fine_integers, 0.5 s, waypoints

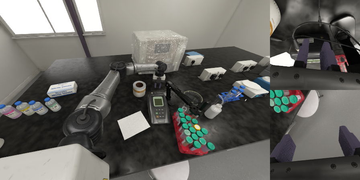R 621 8 336, -1 15 -99, 73 -67 -11, 94. L 477 623 122, -2 -17 -99, 93 -38 5, 26. Camera 175 81 644, 13 70 -70, 98 -18 0
62075,783,33620,-27440,-12024,-864,9400,47686,62261,12229,24996,16759,-1645,2641

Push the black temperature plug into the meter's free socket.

62083,785,33631,-27446,-12023,-860,9400,42943,60446,13421,29322,8369,441,2641
